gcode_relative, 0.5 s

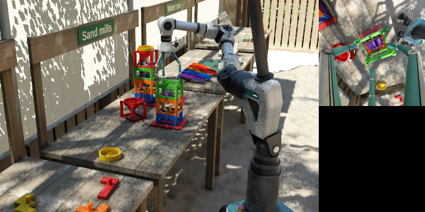R 271 -560 277, -2 -1 -100, 18 98 -1, 107, tips 0 -60 200, 52 30 200, -52 30 199. Base. Camera 1251 1400 903, -41 -85 -34, -90 43 0

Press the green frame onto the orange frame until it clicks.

G91 G1 X-7.7 Y-15.5 Z-9.5 A0.0 B-1.1 C17.2 S107.9
